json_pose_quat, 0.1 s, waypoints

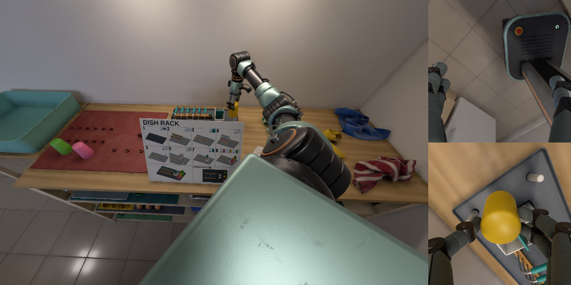R 450 -664 1011, 0 -1 -100, -14 99 -1, 42, tips 0 -30 145, 12 30 146, -12 30 147. L 145 258 788, -5 -4 -100, -15 -99 4, 126, tips 0 75 145, 12 -74 147, -12 -74 147. Base. Head -50 51. Camera 98 -61 1522, 40 -48 -78, -77 -64 0
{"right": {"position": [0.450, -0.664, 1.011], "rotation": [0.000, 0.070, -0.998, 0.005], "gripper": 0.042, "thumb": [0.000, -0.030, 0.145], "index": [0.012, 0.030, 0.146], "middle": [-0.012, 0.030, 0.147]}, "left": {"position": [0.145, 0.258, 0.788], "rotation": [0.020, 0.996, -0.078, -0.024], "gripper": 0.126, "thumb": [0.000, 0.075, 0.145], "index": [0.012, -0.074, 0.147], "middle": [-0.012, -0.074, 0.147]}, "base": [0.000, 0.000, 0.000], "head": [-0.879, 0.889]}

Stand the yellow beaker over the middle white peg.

{"right": {"position": [0.450, -0.664, 0.971], "rotation": [0.000, 0.070, -0.998, 0.003], "gripper": 0.028, "thumb": [0.000, -0.019, 0.143], "index": [0.012, 0.021, 0.145], "middle": [-0.012, 0.021, 0.145]}, "left": {"rotation": [0.018, 0.997, -0.079, -0.019]}, "head": [-0.866, 0.888]}
